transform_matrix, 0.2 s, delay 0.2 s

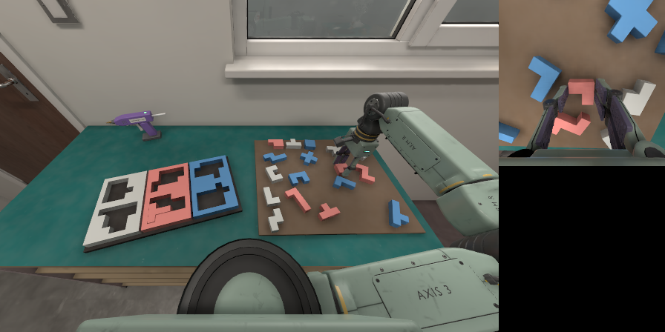R 632 -351 39, 1 0 -100, 100 6 1, 46. Base. Head 0 50. Camera 233 0 516, 64 0 -77, 0 -100 0
matrix: -0.065 0.998 0.009 0.632 0.998 0.065 0.002 -0.351 0.001 0.009 -1.000 0.039; gripper: 0.046
base: 0.000 0.000 0.000
head: 0.001 0.875

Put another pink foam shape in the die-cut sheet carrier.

gripper: 0.031
head: 0.003 0.873
